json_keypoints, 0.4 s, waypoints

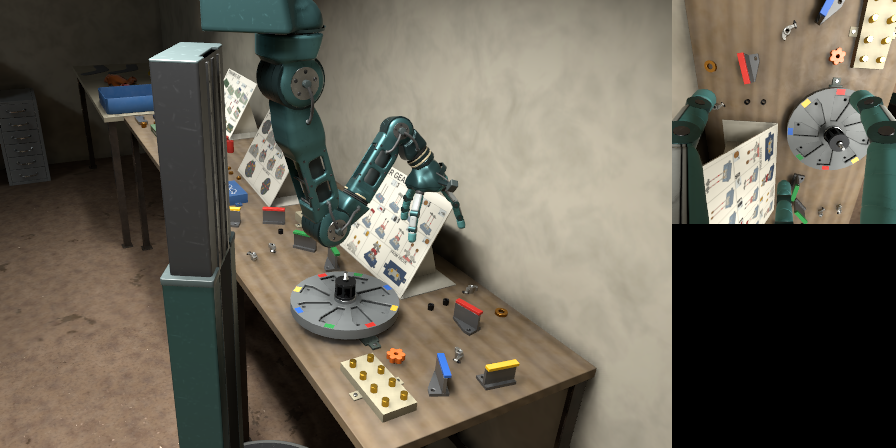R 390 152 278, 7 -7 -99, -100 -6 -6, 148, tips 0 -86 152, 73 42 153, -73 42 153. Base. Camera 203 -1147 878, -2 91 -42, 100 4 3
{"arm": {"points": [381.9, 160.8, 397.6, 473.7, 156.6, 283.6, 306.6, 147.3, 272.7], "thumb": [0.0, -86.0, 152.2], "index": [72.8, 42.0, 152.5], "middle": [-72.5, 41.9, 152.9]}, "base": [0.0, 0.0, 0.000]}

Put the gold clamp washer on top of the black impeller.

{"arm": {"points": [381.9, 161.0, 389.2, 473.8, 156.8, 275.3, 306.6, 147.4, 264.4], "thumb": [0.0, -84.6, 152.3], "index": [73.0, 41.9, 152.6], "middle": [-73.0, 41.9, 152.7]}}
